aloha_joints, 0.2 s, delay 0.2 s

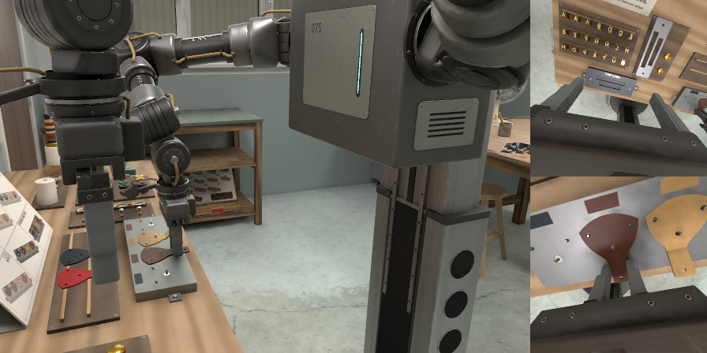R joints 85 29 -121 122 -62 -20 0, 380 -214 24, 0 0 -100, -4 -100 0, 26. L joints 116 31 -115 101 -75 20 158, 535 249 272, 0 0 -100, 0 -100 0, 110. Torso joints 734. Base. Camera 539 655 450, -38 -88 -29, -92 39 1
[2.032, 0.533, -2.011, 1.762, -1.305, 0.350, 2.759, 1.00, 1.490, 0.509, -2.119, 2.123, -1.086, -0.355, 0.009, 0.23, 0.734, 0.000, 0.000, 0.000]

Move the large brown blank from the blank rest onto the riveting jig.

[2.032, 0.533, -2.010, 1.762, -1.306, 0.350, 2.760, 1.00, 1.497, 0.500, -2.090, 1.954, -1.099, -0.036, -0.127, 0.00, 0.733, 0.000, 0.000, 0.000]
